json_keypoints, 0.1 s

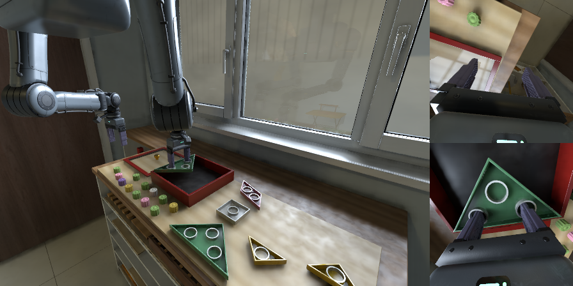R 353 15 809, 0 0 -100, -99 17 0, 76. L 270 359 870, 0 0 -100, 0 100 0, 94. Base. Camera -236 -567 1206, 79 51 -35, 55 -84 1
{"right": {"points": [353.5, 14.2, 929.3, 400.6, 6.3, 809.1, 305.5, 22.8, 809.5]}, "left": {"points": [270.1, 359.3, 990.2, 270.1, 416.3, 870.2, 270.1, 302.3, 870.2]}, "base": [0.0, 0.0, 0.000]}

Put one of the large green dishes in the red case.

{"right": {"points": [354.0, 15.4, 911.3, 381.9, 10.9, 791.2, 325.6, 20.7, 791.4]}, "left": {"points": [270.3, 359.6, 990.3, 270.3, 416.6, 870.3, 270.3, 302.6, 870.3]}, "base": [0.1, 0.1, 0.000]}
